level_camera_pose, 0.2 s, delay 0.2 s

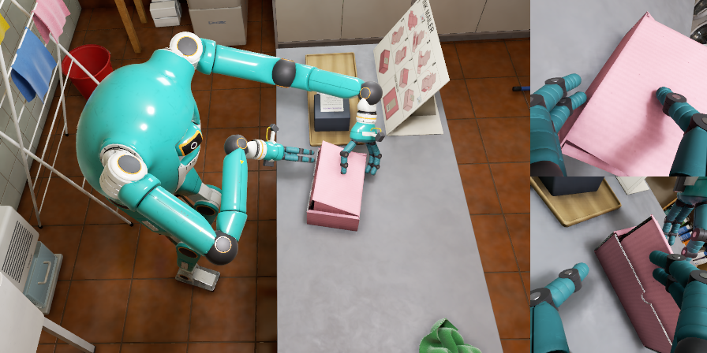R 19 1279 905, 80 56 23, 58 -61 -54, 73, tips 0 -44 146, 12 43 147, -12 49 147. L 193 1288 848, -16 71 -68, -86 -44 -26, 85, tips 0 53 145, 12 -51 147, -12 -46 147. Base. Camera 1386, -6 84 54, 100 7 0
R505820476580556523558439446073t500500500i500500500m500500500 L548822462484571432414456474085t500500500i500500500m500500500 B500500500

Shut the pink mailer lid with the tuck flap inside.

R501817476580556523558439446070t500501500m500495500 L548826461484572433409462481083t500496501m500496500
